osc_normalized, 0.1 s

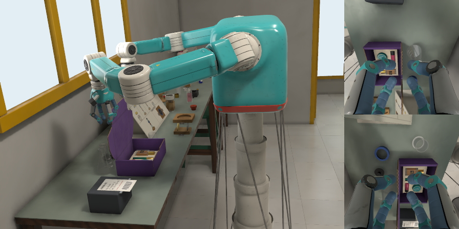R 509 -101 240, -1 10 -99, -71 70 8, 30, tips 0 -22 123, 22 0 123, 0 22 123, -22 0 123. L 515 199 253, 1 -12 -99, 71 70 -7, 30, tips 0 22 123, 22 0 123, 0 -21 123, -22 0 123. Base. Camera -6 1446 685, 20 -93 -31, -98 -19 -8

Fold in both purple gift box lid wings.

[0.002, 0.001, -0.011, 0.000, 0.000, 0.000, 0.52, 0.000, 0.000, 0.000, 0.000, 0.000, 0.000, 0.000, 0.000, 0.000, 0.000, 0.000, 0.000, 0.000, 0.000, -0.011, 0.000, 0.000, 0.000, 0.53, 0.000, 0.000, 0.000, 0.000, 0.000, 0.000, 0.000, 0.000, 0.000, 0.000, 0.000, 0.000, 0.000, 0.000, 0.000]
